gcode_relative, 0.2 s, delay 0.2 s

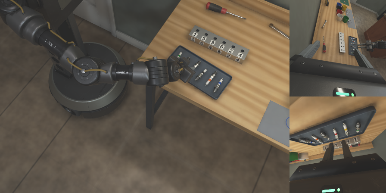R 704 -25 72, 16 70 -69, -97 22 0, 26. L 508 346 357, 80 -21 -56, -16 -98 13, 110. Camera 863 -637 1081, -22 36 -91, 86 51 -1

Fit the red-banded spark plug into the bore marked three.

T1 G91 G1 X2.9 Y7.5 Z-18.4 A0.0 B0.0 C0.3 S19.4
